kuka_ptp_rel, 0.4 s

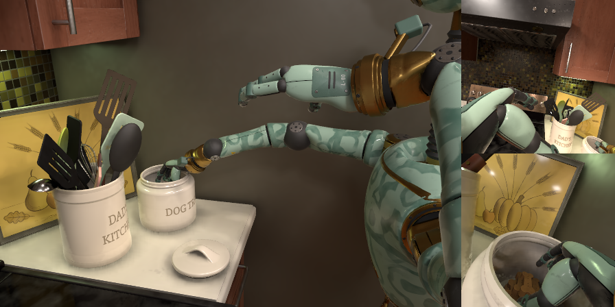R joints 96 20 52 37 84 29 -96, 655 -233 88, 40 25 -88, 76 -63 17, 37, tips 11 5 104, 13 71 105, 6 38 53. L joints 153 68 107 125 100 82 -69, 301 138 436, 49 -71 -50, -87 -43 -23, 81, tips 13 10 103, 18 -89 104, 3 -89 105. Torso joints 733. Camera 250 625 548, 22 -91 -36, -97 -24 -1

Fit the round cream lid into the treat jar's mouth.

R: PTP_REL {A1 3.37, A2 0.94, A3 0.73, A4 2.06, A5 1.15, A6 2.61, A7 -1.70}
R: GRIP(38.2)
R: SET_thumb({thumb_x 1.5, thumb_y 1.1, thumb_z 0.0})
R: SET_middle({middle_x 0.0, middle_y -1.0, middle_z 6.5})
